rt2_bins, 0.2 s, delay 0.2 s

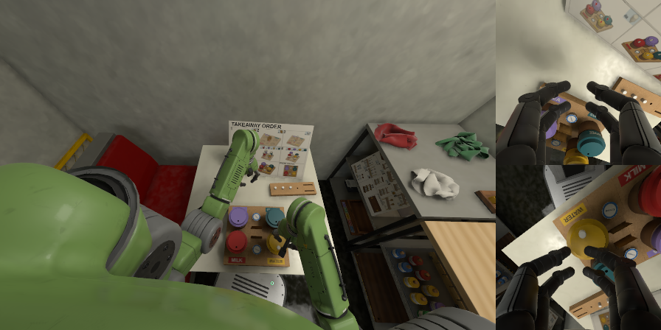R 273 -69 150, 0 0 -100, 24 97 0, 19, tips 18 -18 146, 18 17 146, -18 14 146, -18 -14 146. L 463 157 152, 0 0 -100, 70 -71 0, 24, tips 19 20 146, 18 -20 147, -18 -19 147, -18 20 146. Base. Camera 99 24 813, 55 19 -82, 33 -95 0

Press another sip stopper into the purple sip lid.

0 162 105 127 128 128 128 207 128 128 128 128 128 128 128 128 128 128 128 128 140 96 111 128 128 128 206 128 128 128 128 128 128 128 128 128 128 128 128 128 128 128
